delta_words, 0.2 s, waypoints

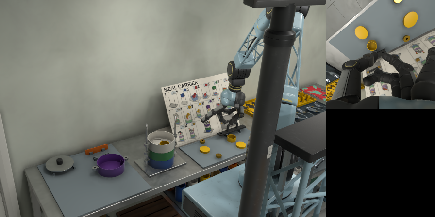R 335 843 1561, -6 99 10, -100 -6 3, 9, tips 0 -19 176, 30 123 158, 0 14 178, -30 -25 119. Base. Camera 972, 1 45 89, 100 -2 0

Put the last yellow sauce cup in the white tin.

R right 37 down 27 away 7 cw 2 open 1t500500500i500499501m500500500r500500500 B500500500
